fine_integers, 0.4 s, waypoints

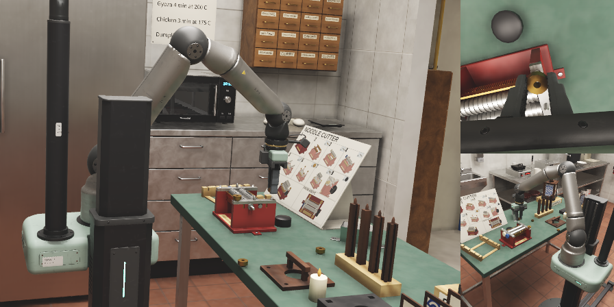R 13 -486 979, 0 0 -100, -98 21 0, 23. Camera -1562 329 1407, 90 -38 -18, -38 -92 7
1290,-48647,97950,19768,-24398,32,2323

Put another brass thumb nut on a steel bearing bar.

1300,-48678,97005,19767,-24398,37,0
